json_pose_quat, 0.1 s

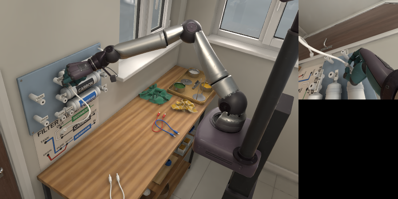R 699 292 503, 57 23 -79, 10 93 34, 3, tips 18 33 107, 18 57 109, 6 45 63, -10 43 55, -22 42 50. Camera -39 939 1108, 38 -73 -57, -85 -51 9
{"arm": {"position": [0.699, 0.292, 0.503], "rotation": [0.284, 0.098, 0.941, 0.153], "gripper": 0.003, "thumb": [0.018, 0.033, 0.107], "index": [0.018, 0.057, 0.109], "middle": [0.006, 0.045, 0.063], "ring": [-0.010, 0.043, 0.055], "little": [-0.022, 0.042, 0.050]}}

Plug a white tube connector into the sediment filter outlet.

{"arm": {"position": [0.691, 0.290, 0.506], "rotation": [0.280, 0.089, 0.944, 0.152], "gripper": 0.000, "thumb": [0.018, 0.042, 0.102], "index": [0.021, 0.045, 0.101], "ring": [-0.011, 0.043, 0.055], "little": [-0.021, 0.041, 0.050]}}
